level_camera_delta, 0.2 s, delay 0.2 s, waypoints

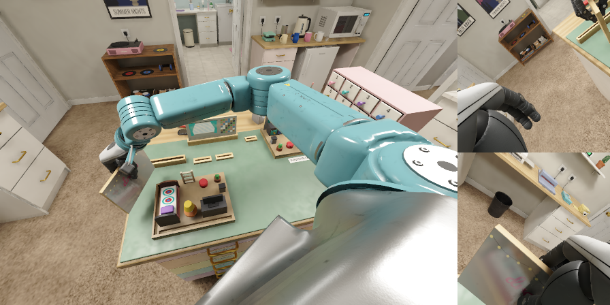R -280 390 276, 0 100 0, -98 0 18, 4, tips 15 36 124, 24 56 126, 7 56 125. L -459 337 -18, 0 100 1, 37 1 -93, 60, tips 15 -9 125, 24 -84 125, 7 -84 125. Base. Head -42 47. Camera 533, 0 73 68, 100 0 0

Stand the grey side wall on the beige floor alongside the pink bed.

R518499485499482500496t501512496i499493498m499494498 L499501499500500500499t500499500i500501500m500501500 E497500
